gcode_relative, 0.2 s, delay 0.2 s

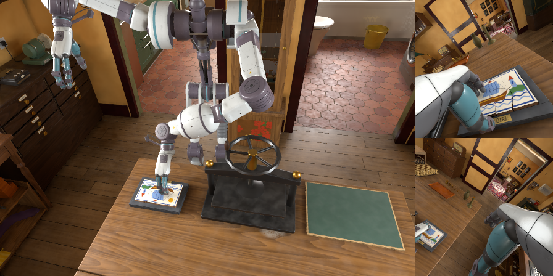R 561 -408 579, 0 0 -100, 100 0 0, 119, tips 21 -14 152, 30 130 154, 6 130 155. L 654 -117 52, 13 0 -99, -99 -10 -13, 69, tips 22 -11 153, 30 -101 155, 5 -101 155. Base. Camera 1468 242 1098, -73 -13 -67, -12 99 -6

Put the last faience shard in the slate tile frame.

T2 G91 G1 X-5.4 Y12.8 Z33.8 A0.0 B2.4 C0.0 S89.6
T2 M100 (thumb) -1.2 6.2 0.0
T2 M100 (index) 0.0 -7.2 0.0
T2 M100 (middle) 0.0 -6.0 0.0
